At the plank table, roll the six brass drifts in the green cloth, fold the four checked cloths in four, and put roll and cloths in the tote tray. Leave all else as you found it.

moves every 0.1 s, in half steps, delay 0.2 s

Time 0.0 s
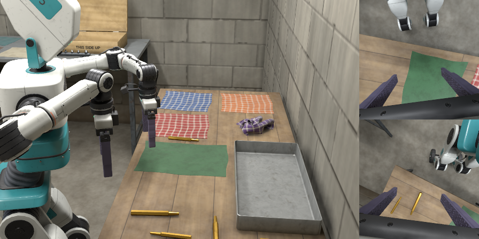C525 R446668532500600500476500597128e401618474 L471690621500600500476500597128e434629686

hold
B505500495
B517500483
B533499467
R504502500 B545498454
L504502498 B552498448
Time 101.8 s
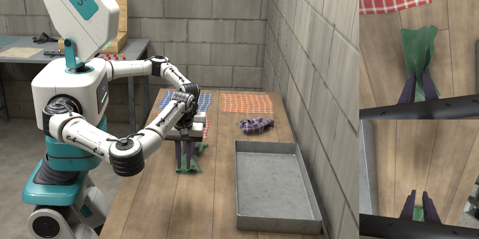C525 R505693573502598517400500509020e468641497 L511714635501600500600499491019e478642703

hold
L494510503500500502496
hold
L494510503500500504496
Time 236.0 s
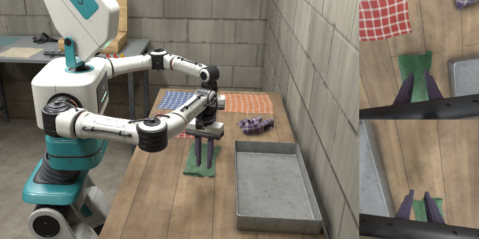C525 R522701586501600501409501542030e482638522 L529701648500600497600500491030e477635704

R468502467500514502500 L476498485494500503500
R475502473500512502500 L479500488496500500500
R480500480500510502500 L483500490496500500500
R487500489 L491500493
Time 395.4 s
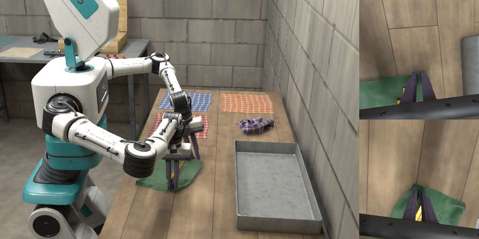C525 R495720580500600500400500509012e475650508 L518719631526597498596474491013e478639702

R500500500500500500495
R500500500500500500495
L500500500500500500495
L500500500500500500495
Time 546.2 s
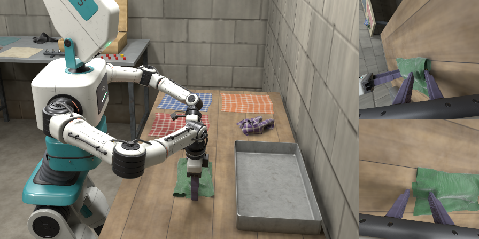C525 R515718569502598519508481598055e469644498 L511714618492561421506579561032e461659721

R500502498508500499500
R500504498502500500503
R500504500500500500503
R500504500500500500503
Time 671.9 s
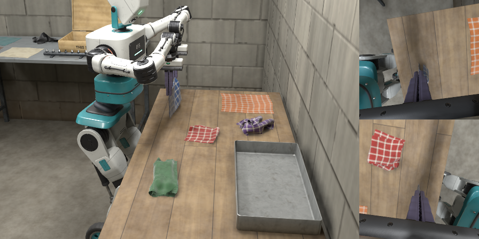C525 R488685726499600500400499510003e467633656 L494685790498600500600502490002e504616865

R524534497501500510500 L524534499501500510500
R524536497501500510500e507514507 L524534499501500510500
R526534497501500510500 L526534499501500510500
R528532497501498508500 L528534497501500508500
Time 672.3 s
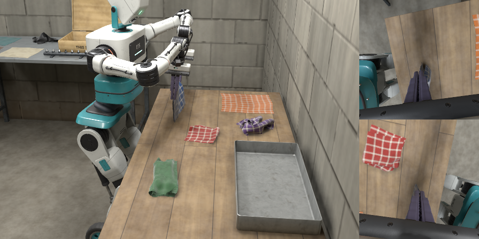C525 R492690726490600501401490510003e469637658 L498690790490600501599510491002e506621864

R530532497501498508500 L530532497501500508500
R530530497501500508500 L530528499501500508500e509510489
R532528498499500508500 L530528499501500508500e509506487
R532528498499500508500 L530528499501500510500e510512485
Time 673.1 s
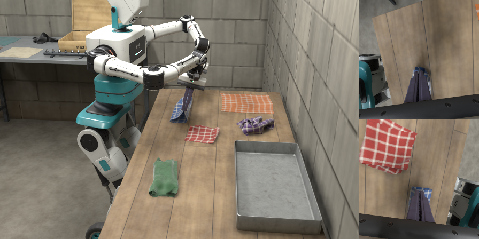C525 R505704725476597502403475509003e475644666 L511704789475597502596525491002e510628859

R534526496501500508500 L534526498501500508500
R534526496499500508500 L532524496501500508500
R534526498499500508500 L534526498501500508500
R534524498501500508500 L534526498501500508500
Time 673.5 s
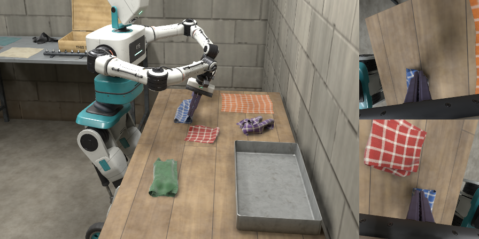C525 R513710724468595503406468508003e478647673 L519710788467595503594533491002e513632854

R532522496501500506500 L534522496501500506500
R530520497498500504500 L530520497500500504500
R528518497498500504500 L526516499500500504500
R522514497 L520512500
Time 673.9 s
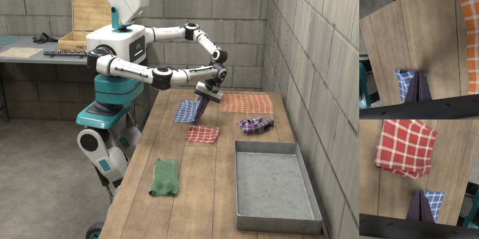C525 R521716723461592504408461508003e482649682 L527716787461592504592539492002e516637848

R512506499500500500500 L512506499500500500500
hold
R500500500
hold
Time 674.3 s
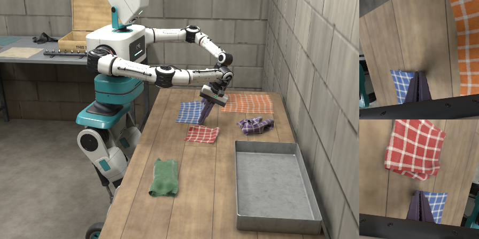C525 R525719723459591504409459508003e484650690 L531719787459591504591541492002e517639844

R502500500500500500513 L502500500500500498514
R506500499499500494500 L506502501499500494500
R510500499498500486500 L512502501499500488500
R514502498500500484500 L514500498498500484500e497486510
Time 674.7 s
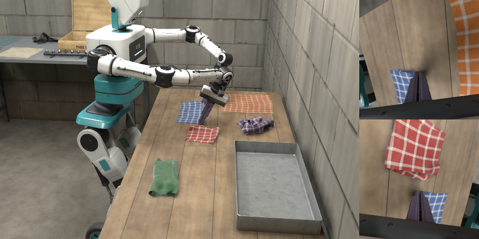C525 R525719723460591504409459508003e484650690 L531719787460591504591540491002e517639844

R516502498500500484500 L516500496498500484500e497480508
R518502500498500484500 L518502498498500484500e499488506
R522500497498500484500 L520502500500500484500
R522500497498500484500 L522500497498500484500
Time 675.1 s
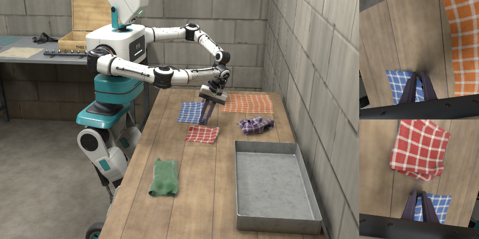C525 R528719722468595503406468509016e483649684 L534719787468595503594532491016e516636847

R520502498500500486500 L520500498498500484500
R512502501501500492500 L512500499
hold
R500500500 L500502500
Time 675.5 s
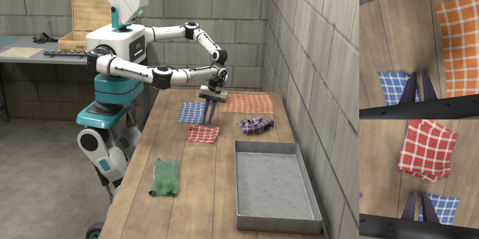C525 R532719722480598502402480509016e482648681 L538719786480598502598520491016e515635849

hold
R498496500500500498521e502492496 L500496500500500498520
R500478500500500496500e496480486 L500478500500500496500
R500460500499502492500 L502460498499500492500
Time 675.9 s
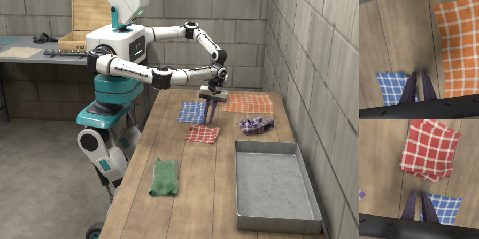C525 R533719722483598502402482509016e481648681 L539719786482598502598518491016e515635849

R489454505499508490500 L507456493499508490500
R477458511499516490500 L509460489497516490500
R465472514499524492500 L509472487497524494500
R458484519499530494500 L509484487496530496500
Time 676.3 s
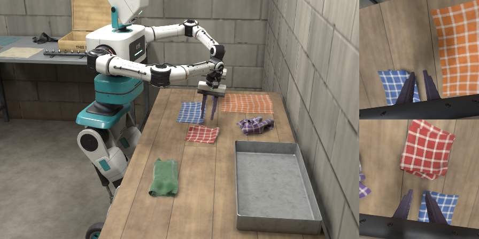C525 R532712723488599501401488512037e480644676 L540712786488599501599512488035e514631851

R454492519502534496500 L510490485496532496500e503492490
R452492520502534498500 L510490485496534496500
R452492520500532498500 L510490483496534496500
R454490521500532496500 L510492483496532498500
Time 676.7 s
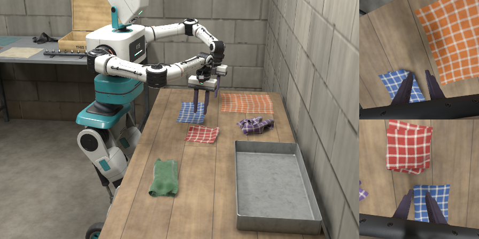C525 R524708726495600503406494533037e476643669 L542708783492600500594508467036e515629849

R454490521500534496500e490490483 L512492482496532498500
R452492520502534496500 L510492483496532496500
R452492520502532498500 L508492483496530496500
R456492519500532498500 L506494483498530496500
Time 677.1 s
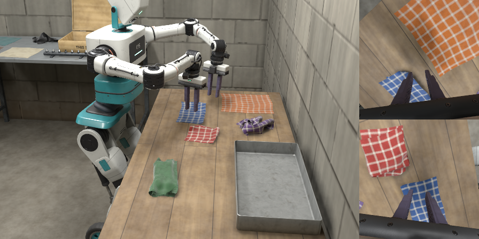C525 R513706731499600504417498556037e474642665 L544706779493600499583505444036e515629846

R462494522500532496500 L504496483498532496500
R471498526502532496500 L502496480498532496500
R481502528502532498500 L495498476498532498500e506496479
R489504527502532498500 L489502473500532500500e505496477
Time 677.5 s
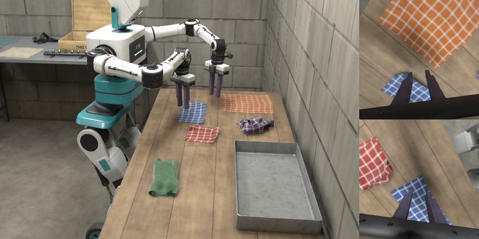C525 R503704736504600503433500574037e473641664 L546704775496600498567501426036e516629844

R495506529502532496500 L487506471500532500500e505502477
R499506530502532496500 L482508470500532500500e505502475
R499506530502532496500 L481506472500532498500
R499506530502532496500 L481506472500532498500
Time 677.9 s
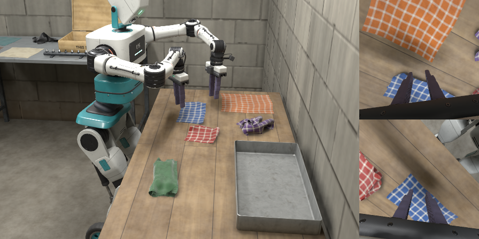C525 R501705742508600503453501588037e476642667 L544705769496600498546500411036e517629839

R497506530502532496500 L480506470500532500500
R499508530502534496500 L482506470500532500500
R499506530502534496500 L483506472500532500500
R499506530502532496500 L483506472500532500500
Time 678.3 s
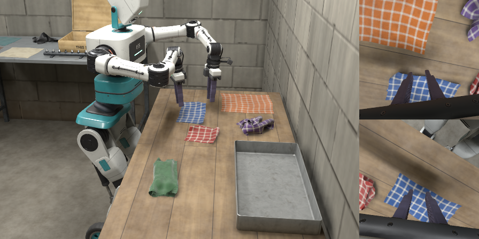C525 R500706749512599501477501597037e479643674 L539706763496600499523500403036e518630834

R499506530502530496500 L483506472500532498500
R501506526502528496500 L483506474500528498500
R500504516502518498500 L488504485498516500500
hold
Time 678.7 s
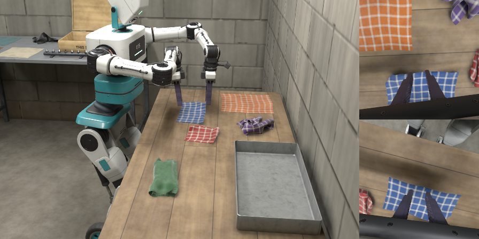C525 R500707754514599499499501600037e482644681 L536707757496600500501501400036e519631828

L500500500500500500500
hold
L500502500
R498504504 L492510503
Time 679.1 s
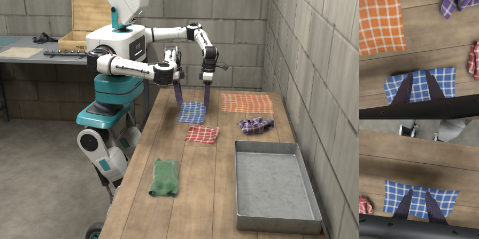C525 R500708757516599498510500600037e483645684 L534708754497600500491500400036e519632827

R495508507 L483520506500500498500e499498510
R495512509 L479526507
R495512507 L481524506500500498500
R495512505 L483528506500500498500
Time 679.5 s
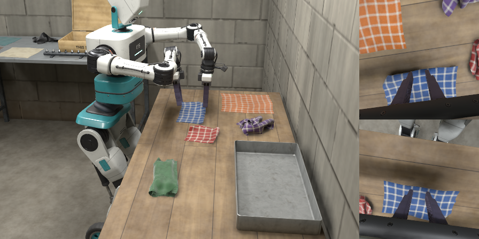C525 R500709758516599498510500600037e483645684 L532710755497600500491500400036e519632828

R495510505 L486528504500500498500
R496510504 L490528501
R498510500 L492526501
R500510500 L496520500
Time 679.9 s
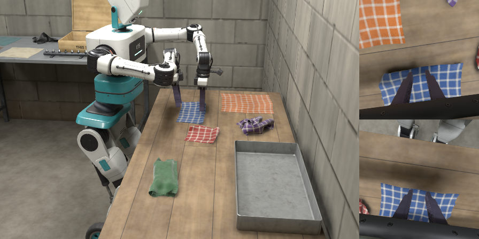C525 R499711759516599498509500600037e483647686 L528716756499600500491500400036e519634829

R500506500 L498514500
hold
L498504500
hold
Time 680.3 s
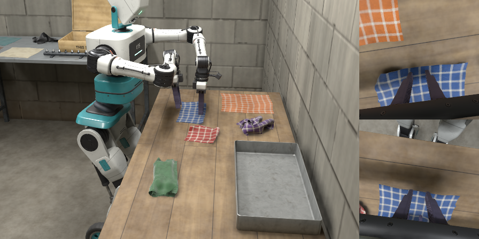C525 R499713760516599498509500600037e483648686 L527720756499600500491500400036e519636829

hold
R500500500
L500504500
R504502500 L504504500
R508502499 L508504499
R508502499 L512504499
R508502499 L512504501
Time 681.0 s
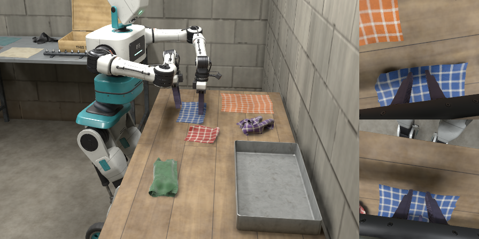C525 R499713760516599498509500600037e483648686 L527720756499600500491500400036e519636829

R508502499 L510504501
R508502499 L510504501
R508502499e500494498 L510504499
R508502499e500494498 L510504499
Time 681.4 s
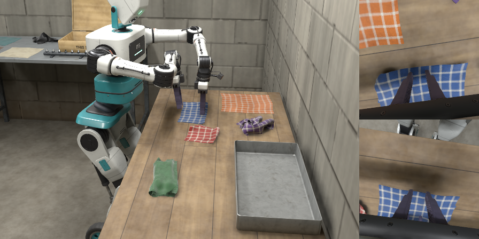C525 R500714759516599498509500600037e483648686 L529720756499600500491500400036e519637828

R508502499e500498498 L510504501
R506502499 L510504501
hold
hold
